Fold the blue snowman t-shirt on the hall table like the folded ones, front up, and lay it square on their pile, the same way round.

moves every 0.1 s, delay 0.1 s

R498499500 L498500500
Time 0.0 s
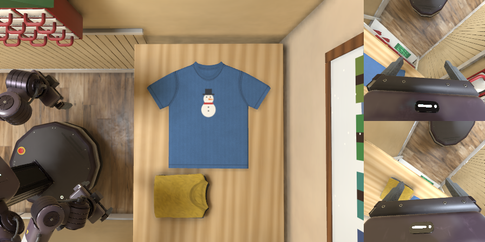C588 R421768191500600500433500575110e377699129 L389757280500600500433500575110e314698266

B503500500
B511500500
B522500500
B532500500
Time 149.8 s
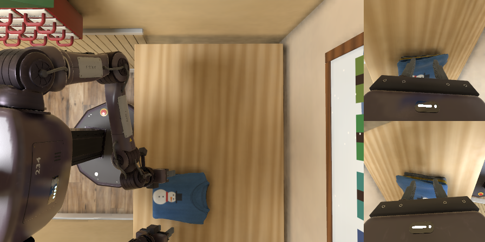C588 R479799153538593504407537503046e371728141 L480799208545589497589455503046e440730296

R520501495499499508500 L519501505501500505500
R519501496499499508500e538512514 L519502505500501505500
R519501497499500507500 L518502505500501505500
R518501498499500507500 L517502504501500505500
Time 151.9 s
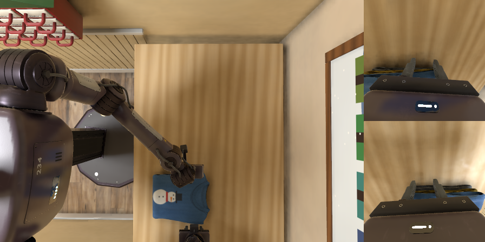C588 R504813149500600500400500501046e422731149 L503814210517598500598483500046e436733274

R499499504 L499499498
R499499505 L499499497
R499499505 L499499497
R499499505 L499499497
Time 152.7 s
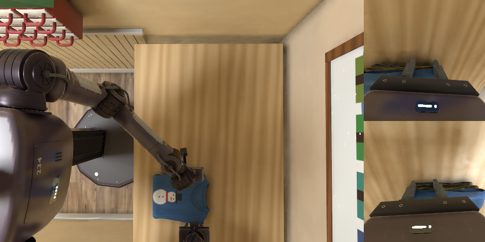C588 R504813152500600500400500501046e422731150 L503814207517598500598483500046e437733272

R499499505
R499499505
R499499504
R499499504
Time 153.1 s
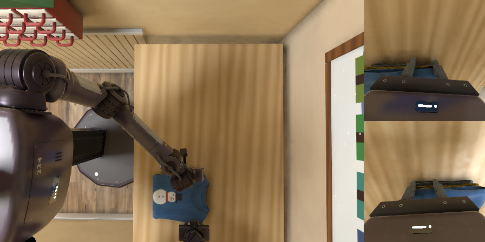C588 R504813154500600500400500501046e422731150 L503814207517598500598483500046e437733272

R499498505
R499498505
R499499504
R499499504
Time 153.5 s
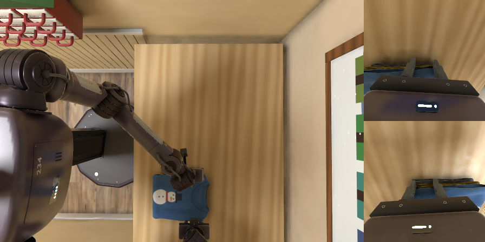C588 R504813156500600500400500501046e422732151 L503814207517598500598483500046e437733272

R499499505
R499499505
R499498505
R499498505
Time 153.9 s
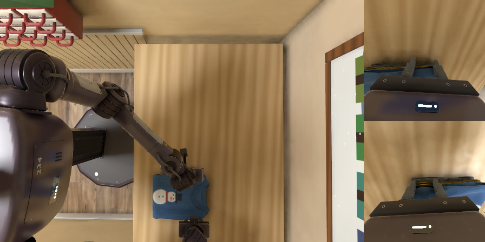C588 R504813157500600500400500501046e422732152 L503814207517598500598483500046e437733272

R499499504
R499499503
hold
hold
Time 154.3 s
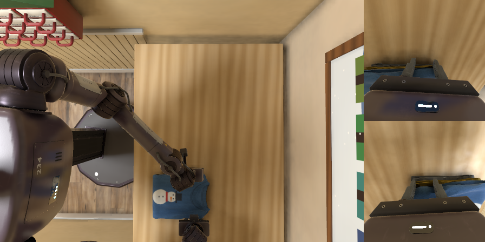C588 R504813158500600500400500501046e422732152 L503814207517598500598483500046e437733272

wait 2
R499499499 L499499502
R499499497 L499499503
R500498496 L499499505
R500498496 L499498505
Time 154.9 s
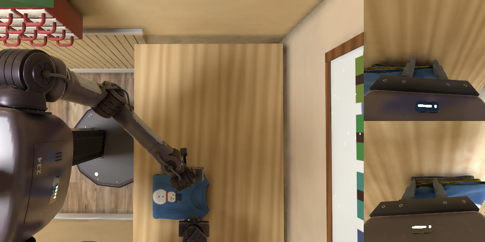C588 R504813157500600500400500501046e422732152 L503814207517598500598483500046e436733272

R499498495 L499498506
R498499494 L499499506
R499499494 L500499506
R499498494 L500498506
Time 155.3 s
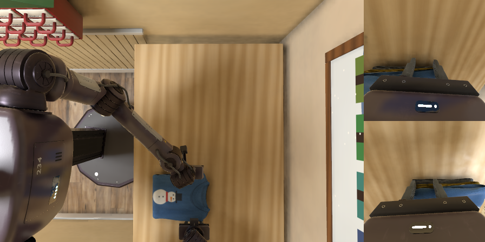C588 R504812155500600500400500501046e422732151 L503814210517598500598483500046e436733274

R499498494 L499498506
R499499494 L499498506
R499498494 L499498506
R499498495 L499498506
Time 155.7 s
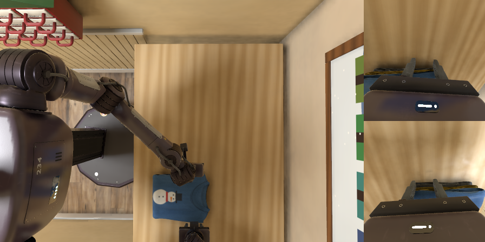C588 R504812152500600500400500501046e422731150 L504813212518598500598482500046e435734275

R498499495 L499499506
R498499496 L499499505
R499499496 L499499504
R499498497 L499498504
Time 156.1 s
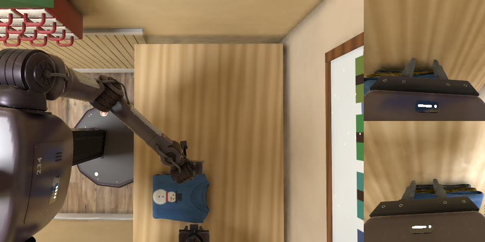C588 R504812149500600500400500501046e422731149 L503813214517598500598483500046e434734277

R499498499
hold
hold
R499499502 L498498502500500500540
R499499503 L498496504500500500540
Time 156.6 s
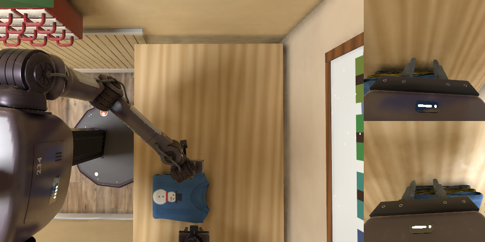C588 R504812148500600500400500501046e422731148 L503813214517598500598483500046e434734278

R499499504 L497495506500500500540
R499499504 L496494507499500500540
R499499505 L495494507499500500540
R498499505 L496493507500500499538
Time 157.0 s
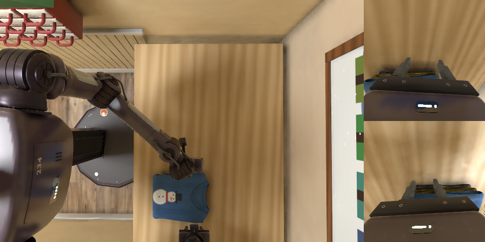C588 R504812150500600500400500501046e422731149 L502810217517598499598483500079e432735280

R498499505 L496493507
R499499505 L495493508
R499499506 L495492508
R499499506 L495492509
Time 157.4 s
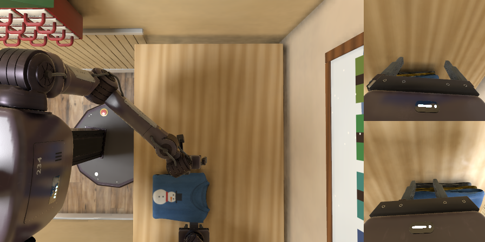C588 R504812151500600500400500501046e422731149 L501807220518598500598482500110e429736283

R499499506 L495492509
R499499506 L495491509
R499499506 L494491509
R499499506 L494491509500500499500
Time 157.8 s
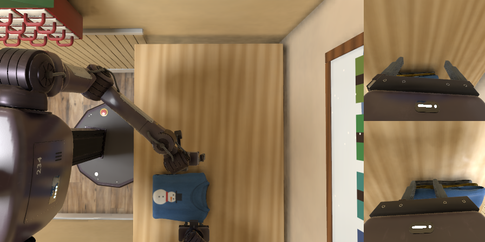C588 R504812154500600500400500501046e422731150 L499804223518598500598482500110e426736286

R499499506 L494492509
R499499505 L495492509
R499499505 L495491509
R499499506 L494491509
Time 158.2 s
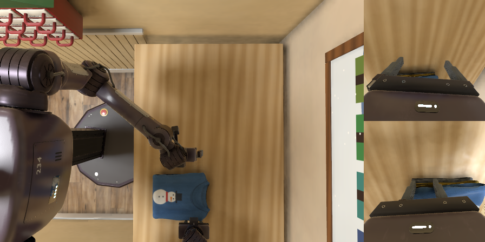C588 R504812156500600500400500501046e422732151 L497800227519598499598481500110e422737289

R499499506 L494491509
R499499506 L495492509
R499499506 L495492509500500499500
R499499506 L495492508
